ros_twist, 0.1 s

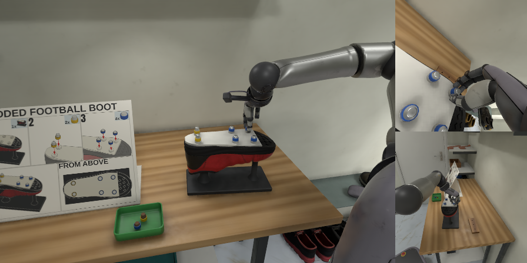R 464 -259 183, -1 1 -100, 64 -77 -1, 10, tips 12 28 104, 20 50 105, 5 51 105, -9 36 47. Base. Camera 101 304 510, 64 -61 -47, -70 -72 0

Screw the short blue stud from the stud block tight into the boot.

twist: {linear: {x: 0.000, y: 0.000, z: 0.000}, angular: {x: -0.01, y: -0.01, z: -1.87}}
gripper: {position: 0.000}
thumb: {thumb_x: 0.000, thumb_y: 0.000, thumb_z: 0.000}
index: {index_x: 0.000, index_y: 0.000, index_z: 0.000}
middle: {middle_x: 0.000, middle_y: 0.000, middle_z: 0.000}
ring: {ring_x: 0.000, ring_y: 0.000, ring_z: 0.000}
cmd_vel: {linear: {x: 0.000, y: 0.000}, angular: {z: 0.00}}
